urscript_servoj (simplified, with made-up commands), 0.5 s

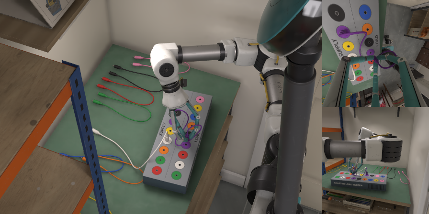R joints 97 74 -85 106 -69 106 65, 382 -303 109, -36 18 -92, -80 45 40, 7, tips 0 -11 197, 8 6 198, -8 5 197. Torso joints 242. Base. Camera 89 587 1486, 24 -56 -79, -92 -39 -1
servoj([1.6883, 1.2889, -1.4753, 1.8497, -1.1991, 1.8482, 1.1383])
rq_move(244)
set_thumb([0.000, -0.011, 0.197])
set_index([0.008, 0.006, 0.198])
set_middle([-0.008, 0.005, 0.197])
set_torso([0.242])
set_base([0.000, 0.000, 0.0000])

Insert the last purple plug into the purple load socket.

servoj([1.6469, 1.2780, -1.4942, 1.8507, -1.2515, 1.8076, 1.1339])
rq_move(242)
set_thumb([0.000, 0.005, 0.191])
set_index([-0.013, -0.007, 0.188])
set_middle([0.013, -0.006, 0.187])
set_base([0.000, 0.000, 0.0003])
